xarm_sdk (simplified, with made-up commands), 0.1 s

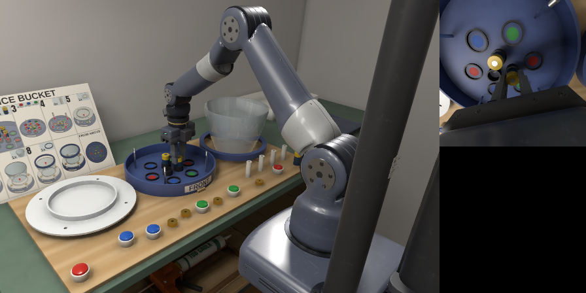R 598 -11 62, -1 0 -100, 11 -99 0, 25. Base. Camera -206 607 583, 64 -64 -42, -69 -72 4
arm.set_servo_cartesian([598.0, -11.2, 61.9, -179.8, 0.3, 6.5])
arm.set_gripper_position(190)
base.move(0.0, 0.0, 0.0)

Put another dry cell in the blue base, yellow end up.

arm.set_servo_cartesian([597.9, -11.1, 61.2, -179.8, 0.6, 6.2])
arm.set_gripper_position(1)
base.move(0.2, -0.2, 0.0)
